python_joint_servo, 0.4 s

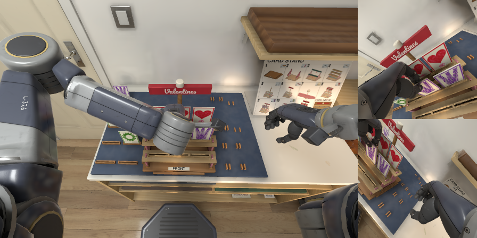R joints 92 56 -58 133 75 -98 8, 340 -292 280, -1 0 -100, 96 29 -1, 32, tips 15 23 124, 21 70 126, 4 70 125, -12 71 122, -27 73 109. L joints 9 98 -101 120 51 -95 117, 394 1 233, 12 -1 -99, -99 -8 -12, 0, tips 15 -40 124, 24 -51 126, 6 -53 125, -10 -43 56, -22 -42 51. Torso joints 630. Base. Head 0 54. Camera 105 -1 681, 58 0 -81, 0 -100 0
right.servo_j([1.599, 0.983, -1.006, 2.315, 1.310, -1.716, 0.133])
right.gripper.move(0.032)
right.move_thumb(0.015, 0.023, 0.124)
right.move_index(0.021, 0.070, 0.126)
right.move_middle(0.004, 0.070, 0.125)
right.move_ring(-0.012, 0.071, 0.122)
right.move_little(-0.027, 0.073, 0.109)
left.servo_j([0.163, 1.708, -1.765, 2.089, 0.897, -1.663, 2.047])
left.gripper.move(0.000)
left.move_thumb(0.015, -0.040, 0.124)
left.move_index(0.024, -0.051, 0.126)
left.move_middle(0.006, -0.053, 0.125)
left.move_ring(-0.010, -0.043, 0.056)
left.move_little(-0.022, -0.042, 0.051)
torso.move(0.630)
base.move(0.000, 0.000, 0.000)
head.move(0.000, 0.950)

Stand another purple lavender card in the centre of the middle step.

right.servo_j([1.598, 0.984, -1.005, 2.316, 1.310, -1.716, 0.134])
right.move_middle(0.004, 0.071, 0.125)
left.servo_j([0.124, 1.692, -1.792, 2.062, 0.887, -1.678, 2.050])
left.move_thumb(0.017, -0.059, 0.116)
left.move_index(0.021, -0.040, 0.121)
left.move_middle(0.006, -0.045, 0.120)
left.move_ring(-0.010, -0.044, 0.055)
left.move_little(-0.021, -0.042, 0.051)
